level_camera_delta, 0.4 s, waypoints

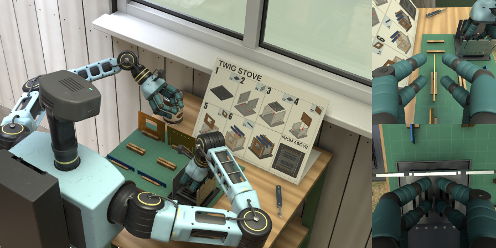R 42 1364 1286, -23 96 17, 57 -1 82, 6, tips 19 -11 131, 19 11 130, -19 10 131, -19 -10 130. L -17 1228 1495, 69 57 -43, -55 3 -84, 19, tips 19 18 131, 19 -18 131, -19 -18 131, -19 18 131. Base. Camera 1415, 1 65 76, 100 -2 0

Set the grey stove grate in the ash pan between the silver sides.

R500486500500500500511t500495501i500506501m500506501r500494501 L505511497500500500501t500500500i500500500m500500500r500500500 B500500500
